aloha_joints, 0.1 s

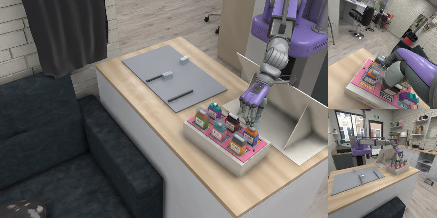R joints -36 91 126 -19 -48 39, 675 418 1044, 13 17 -98, 98 11 15, 20, tips 15 29 122, 23 64 123, 6 65 123, -8 29 67, -16 31 58. Torso joints 709. Base. Camera 1453 959 1869, -44 -61 -65, -82 58 1
[-0.626, 1.592, 0.126, -0.331, -0.839, 0.679, 0.22, 0.015, 0.029, 0.122, 0.023, 0.064, 0.123, 0.006, 0.065, 0.123, -0.008, 0.029, 0.067, -0.016, 0.031, 0.058, 0.709, 0.000, 0.000, 0.000]

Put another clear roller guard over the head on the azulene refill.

[-0.625, 1.588, 0.126, -0.331, -0.836, 0.680, 0.06, 0.016, 0.038, 0.120, 0.023, 0.060, 0.122, 0.007, 0.061, 0.122, -0.008, 0.029, 0.065, -0.016, 0.031, 0.060, 0.709, 0.000, 0.000, 0.000]
